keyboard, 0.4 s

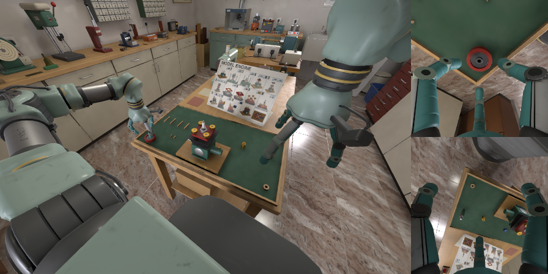R 201 242 215, 0 100 0, -84 0 55, 142, tips 0 -82 147, 71 41 147, -71 41 147. L -298 461 515, -6 100 6, 68 8 -73, 70, tips 0 43 147, 37 -21 146, -37 -22 147. Base. Head 33 44. Camera 534, 0 70 71, 100 0 0

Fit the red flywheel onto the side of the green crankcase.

L> d3 f27 w3 e1 x1
